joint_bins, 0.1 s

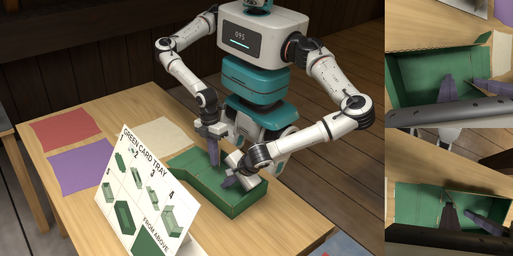R joints 80 -4 -102 81 -99 64 -97, 387 154 44, 2 23 -97, -8 97 23, 0. L joints 75 66 -105 99 -69 48 20, 418 247 16, 3 -50 -86, 4 -86 50, 0. Torso joints 394. Base. Camera 1053 871 920, -50 -64 -59, -79 62 0

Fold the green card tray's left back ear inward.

128 126 128 129 126 127 133 0 128 128 128 128 128 128 128 0 128 128 128 128
